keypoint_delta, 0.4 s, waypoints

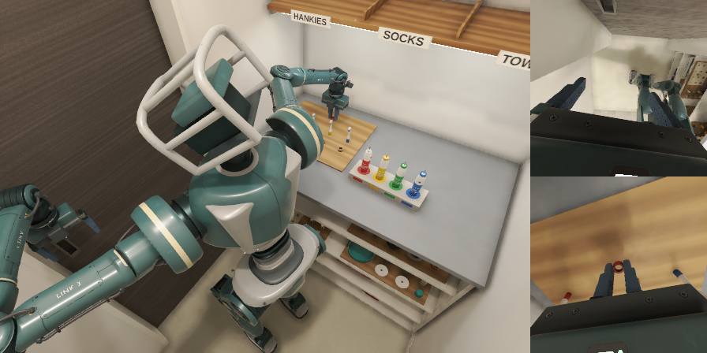R 243 887 1092, -1 100 0, 77 1 -64, 19. L -592 693 382, 0 100 0, 72 0 70, 110. Base. Camera 943, -7 76 64, 100 9 0

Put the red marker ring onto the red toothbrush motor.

R531411375504501496494500504 L500500500 B500500500
